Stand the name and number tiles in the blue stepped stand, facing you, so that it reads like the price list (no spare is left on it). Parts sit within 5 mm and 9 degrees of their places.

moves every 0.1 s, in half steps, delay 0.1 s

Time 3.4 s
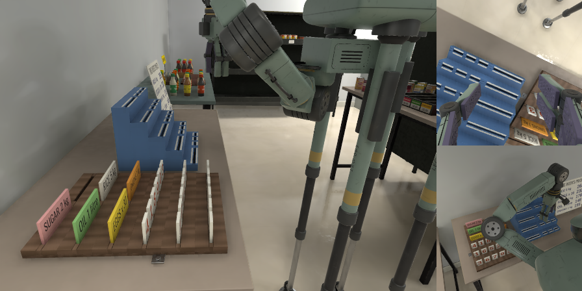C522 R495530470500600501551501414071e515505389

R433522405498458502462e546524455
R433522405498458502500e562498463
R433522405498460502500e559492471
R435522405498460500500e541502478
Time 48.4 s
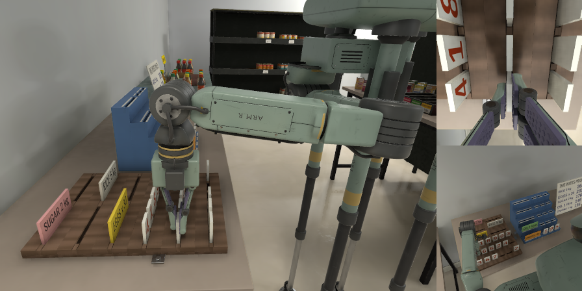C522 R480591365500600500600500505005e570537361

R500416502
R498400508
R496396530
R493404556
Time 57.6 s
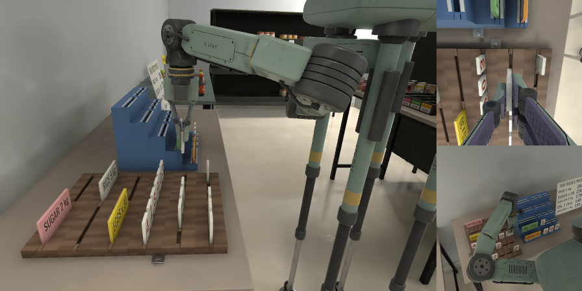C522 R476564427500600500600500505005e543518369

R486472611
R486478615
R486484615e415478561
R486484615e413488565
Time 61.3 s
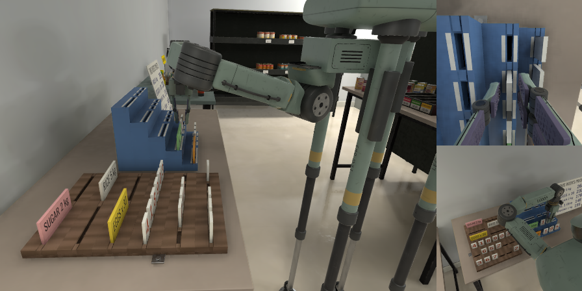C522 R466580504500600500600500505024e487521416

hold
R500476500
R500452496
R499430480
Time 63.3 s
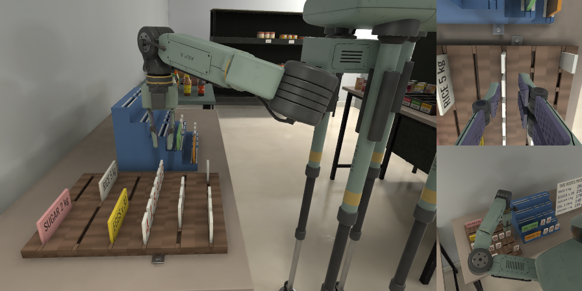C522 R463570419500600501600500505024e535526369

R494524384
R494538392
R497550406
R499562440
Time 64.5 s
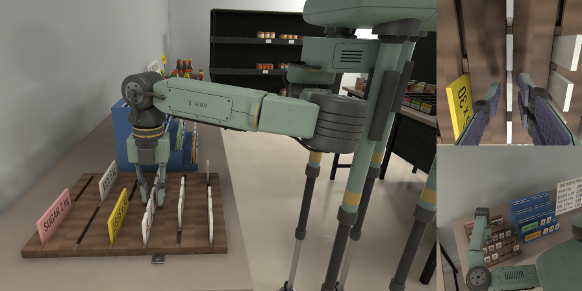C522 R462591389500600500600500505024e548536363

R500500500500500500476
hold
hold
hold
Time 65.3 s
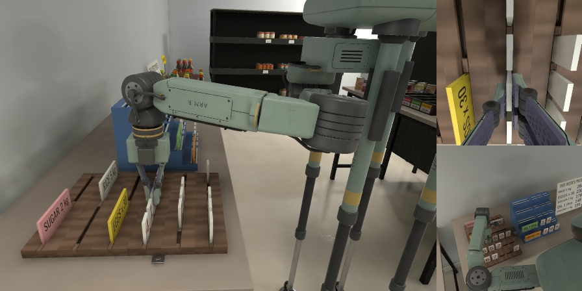C522 R462591389500600500600500505006e548536363

hold
hold
hold
hold
R500474500
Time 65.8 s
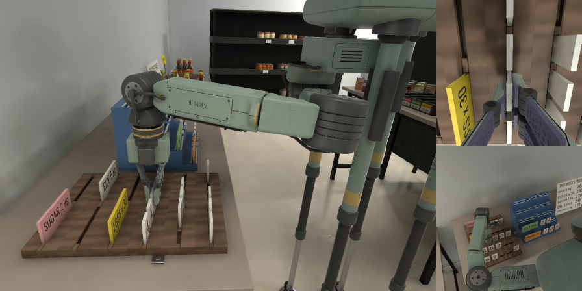C522 R462591389500600500600500505005e548536363

R500446500
R500416502
R500400508
R500396532
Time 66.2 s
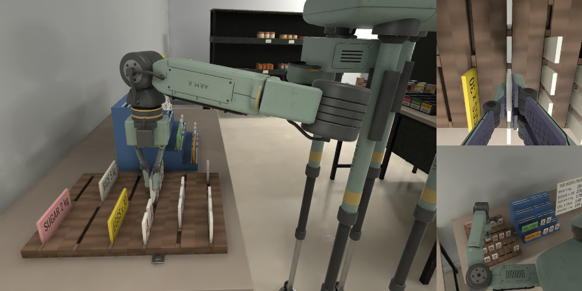C522 R462578389500600500600500505005e548531364

R501408558
R503428584
R504448602
R502466614
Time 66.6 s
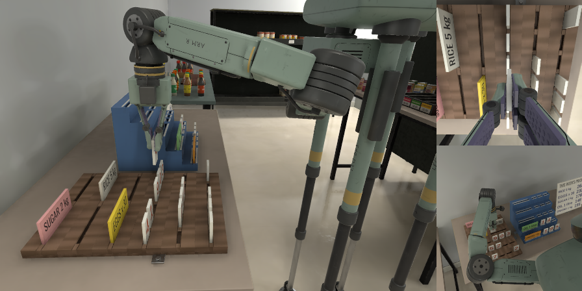C522 R462561403500600500600500506005e544521367

R502478616
R504486618
R504490618
R502492616
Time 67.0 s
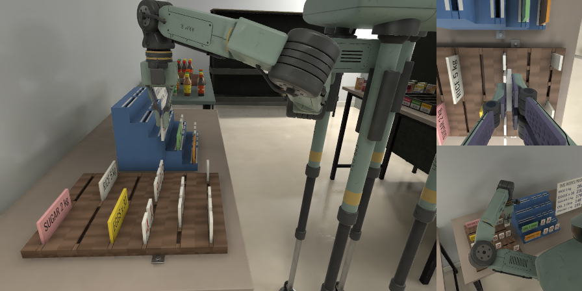C522 R463556427500600500600500505005e535514373

R502492616
R502492616e432490546
R504492616e424502548
R502494616e427496556
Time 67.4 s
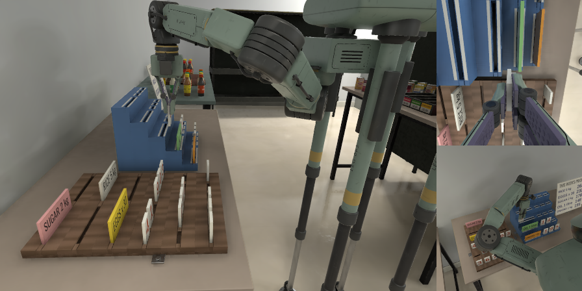C522 R464554452500600500600500505005e522509382

R502492616e431486566
R504492618e424504572
R504492618e426506576
R502494618
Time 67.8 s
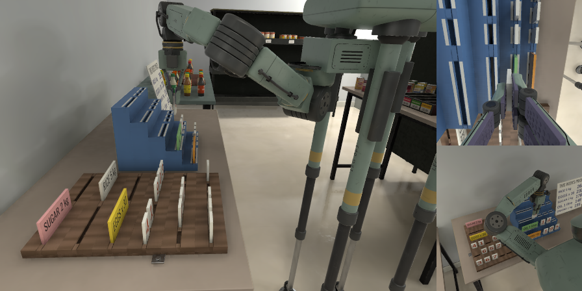C522 R465553476500600500600500505005e506508395

R502494618e439500589
R504502618e437516594
R502516616e445516595
R502538604
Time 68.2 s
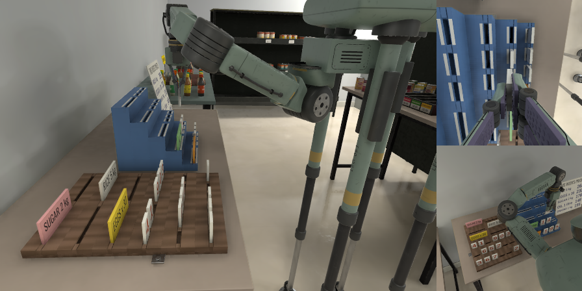C522 R465553501501600499600499505005e492509414

R503560590
R503576552
R499580518
R498568502
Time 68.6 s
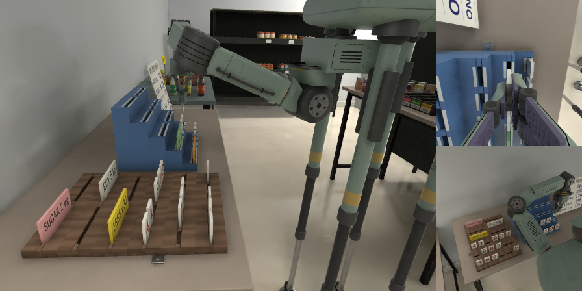C522 R466565517500600499600500505005e485513429

R500548498
R500522498
R500506498
hold
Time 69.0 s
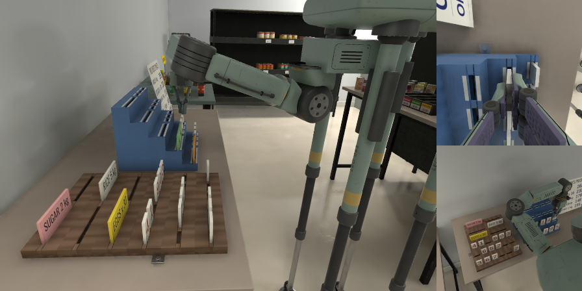C522 R466574516500600500600500505005e483518428

R500500500
R500502500
R500508500
R500516500
R500526500
R500530500
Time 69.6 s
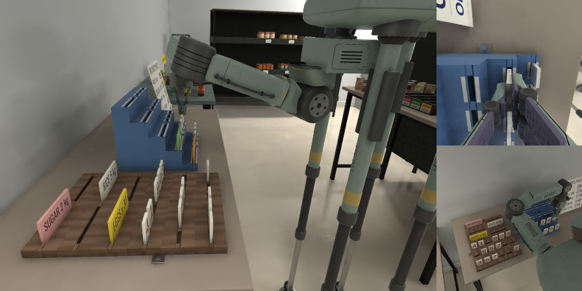C522 R466575516500600500600500505005e483519428

R500520500
hold
R500500500
hold
R500500500500500500518
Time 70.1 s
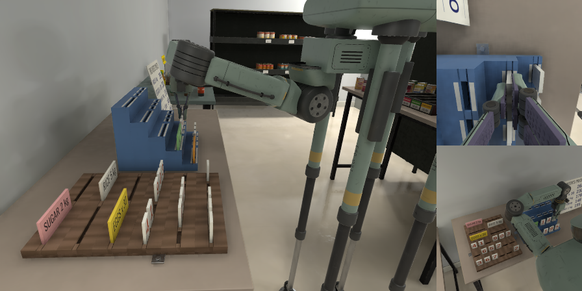C522 R466579516500600500600500505005e483520428

hold
hold
hold
hold
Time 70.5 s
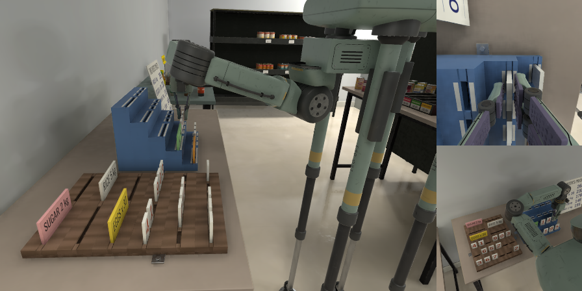C522 R466580516500600500600500505018e483520428

hold
hold
hold
hold
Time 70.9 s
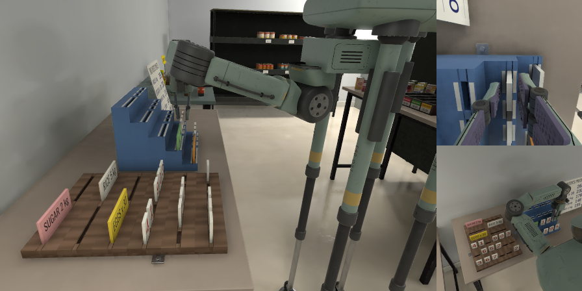C522 R466579516500600500600500505024e483520428

R500472500
R498440498
R495412486
R490400470
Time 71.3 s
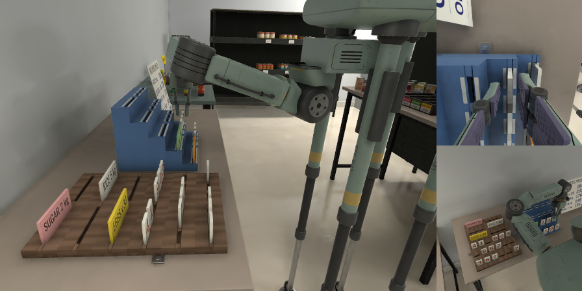C522 R465574516500600500600500505024e483518428

R479402449
R472418429
R465438410
R461454400
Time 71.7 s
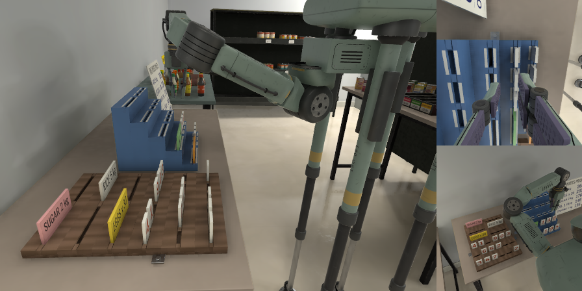C522 R462554507500600501600500505024e489510422

R460468396
R458476390
R458486390
R456492390
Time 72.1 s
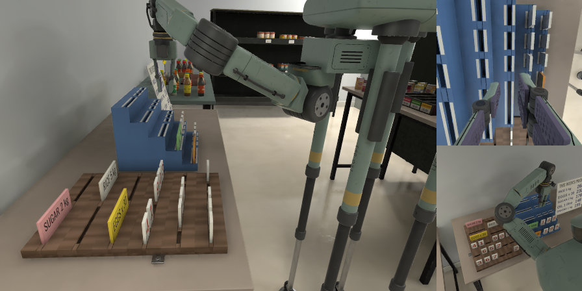C522 R454546485500600501600500505024e495510408

R458496392
R458498390
R458498388
R456498388
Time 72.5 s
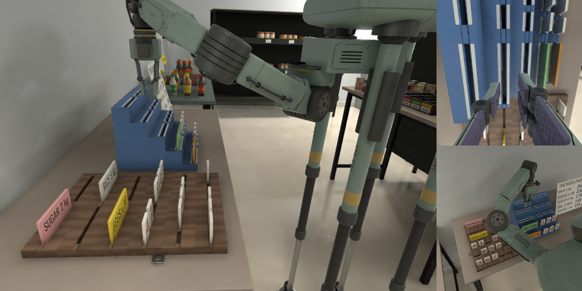C522 R445545462500600501600500505024e501513398

R456500390
R458502392
R456504388e523490483
R458506390e519486487
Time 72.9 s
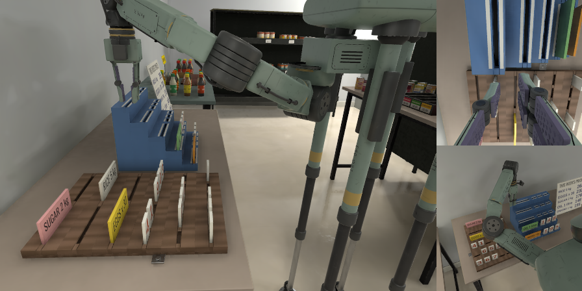C522 R436545439500600501600500505024e506516391

R458508388
R458516392
R456524392
R458530396
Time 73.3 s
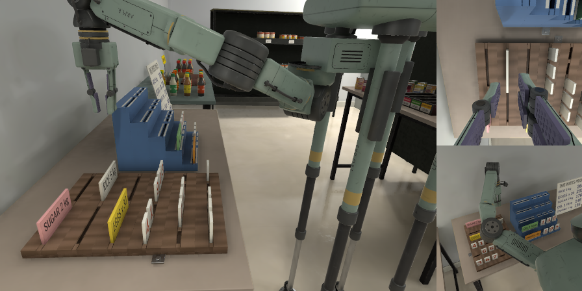C522 R427547416501600501600499505024e508516389

R458538398
R461548404
R463566410
R466578420
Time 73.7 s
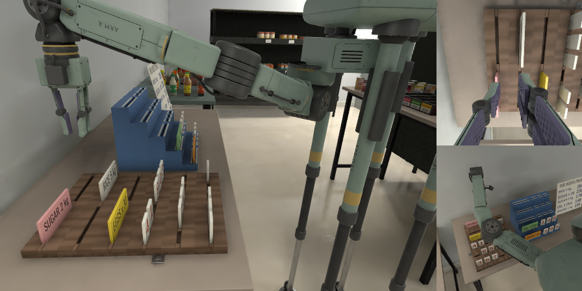C522 R419554394501600501600499505024e505520390

R472594435
R478602455
R487604475
R491598488
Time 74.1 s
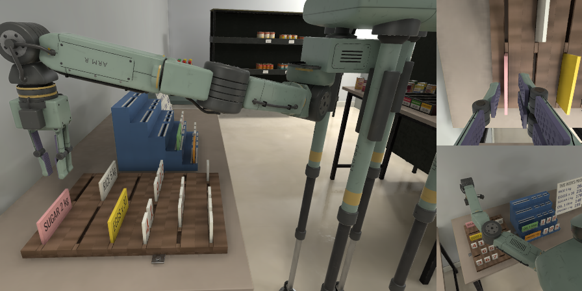C522 R413573380501600501600499505024e501529391

R498582494
R498560498
R500530500
hold
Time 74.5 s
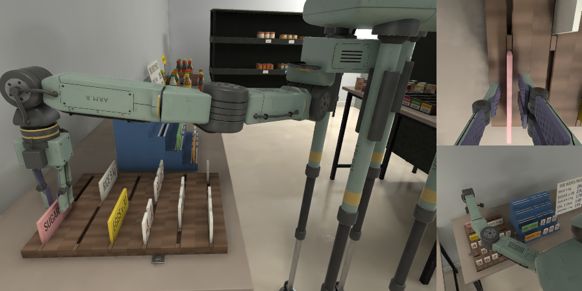C522 R412590378500600500600500506024e502538388

hold
hold
hold
R500500502500500500476
hold
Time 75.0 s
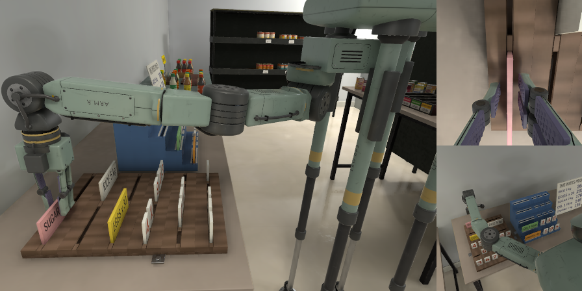C522 R412591378500600500600500505024e502538388

R500500500
hold
hold
hold
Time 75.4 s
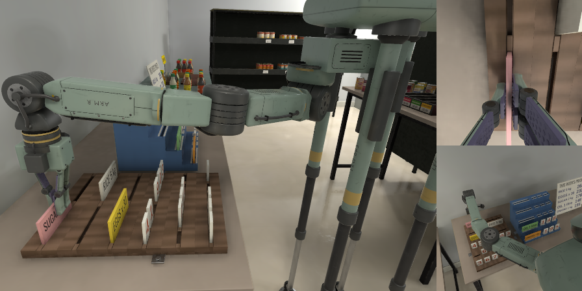C522 R412591378500600500600500505006e502538388

hold
hold
hold
hold
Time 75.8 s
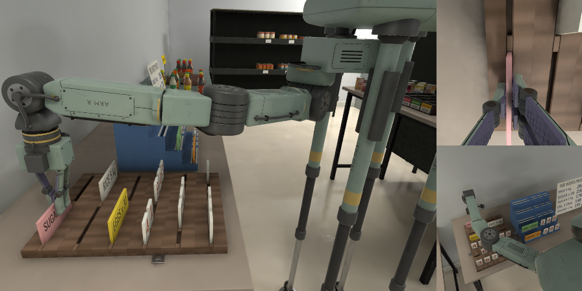C522 R412591378500600500600500505005e502538388

R500478500
R500452500
R500422502
R502402506
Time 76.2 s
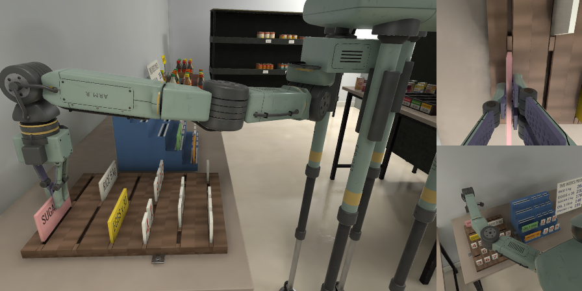C522 R412585378500600500600500505005e502536388

R507392516
R514390529
R523396547
R531408562
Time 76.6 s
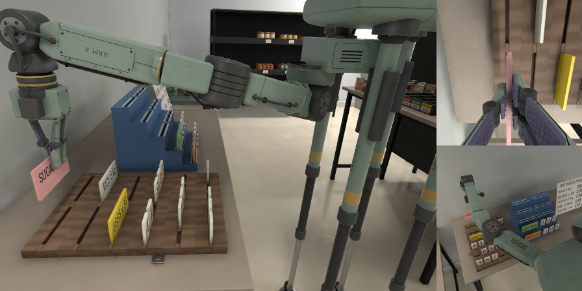C522 R414563382500600500600500506005e501525392

R538418576
R541432584
R543444590
R547452598
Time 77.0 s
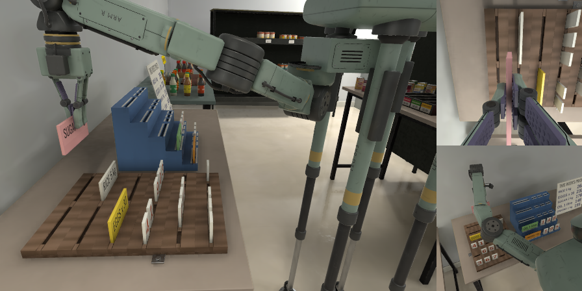C522 R422547398499600499600501505005e506516390

R549460599
R549466599
R548474602
R550478605
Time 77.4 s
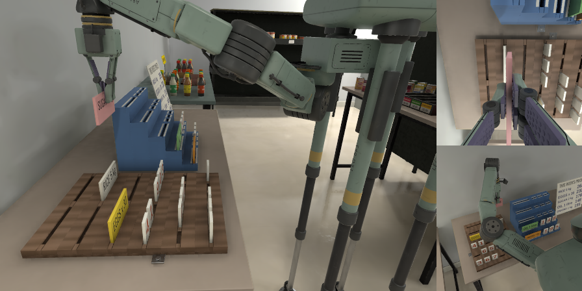C522 R432538419499600499600501505005e511511389

R550484605
R552490607
R550500607
R550510609
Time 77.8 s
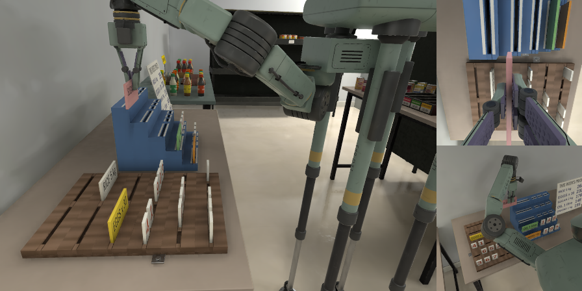C522 R443535441500600499600500505005e511507391

R548528602
R545546594
R536568578
R527584559
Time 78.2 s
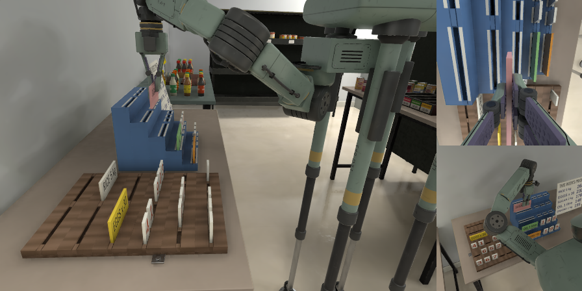C522 R453542462500600499600500505005e508506395

R516586535
R507576518
R502558506
R500538502
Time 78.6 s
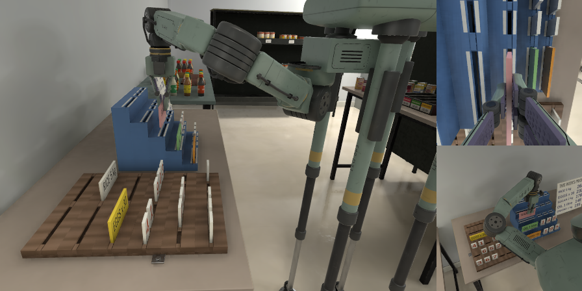C522 R456559468500600500600500505005e505512394

R500520500
hold
hold
hold
R500506500
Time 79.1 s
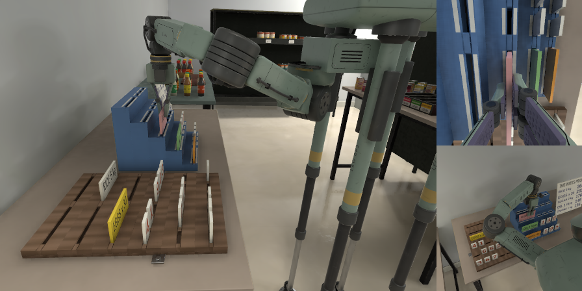C522 R456563468500600500600500505005e504514393

R500516500
R500526500
R500528500
R500518500
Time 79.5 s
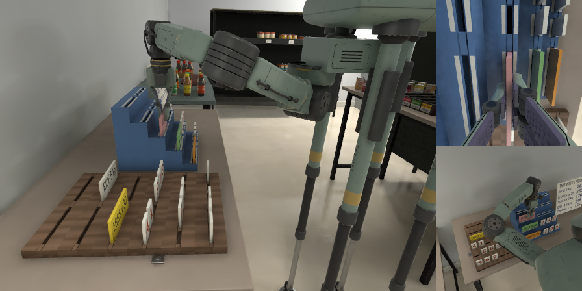C522 R456566468500600500600500505005e504515393

hold
R500500500
hold
R500500500500500500518
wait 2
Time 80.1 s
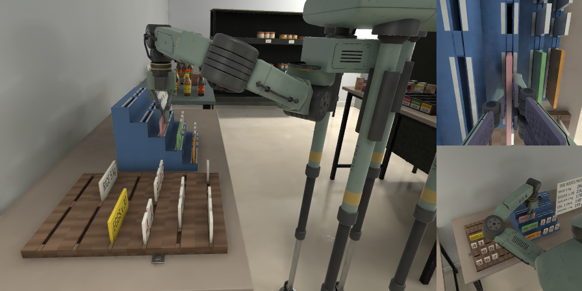C522 R456568468500600500600500505006e504516393

hold
hold
hold
hold
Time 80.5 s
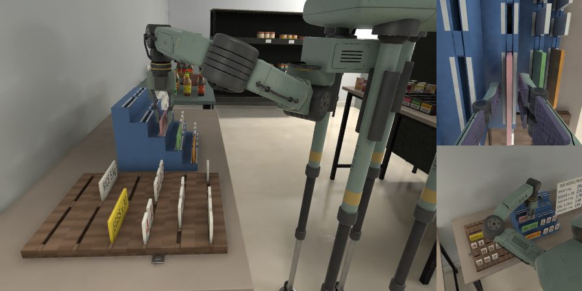C522 R456568468500600500600500505024e504516393

hold
hold
R500476500
R500450496
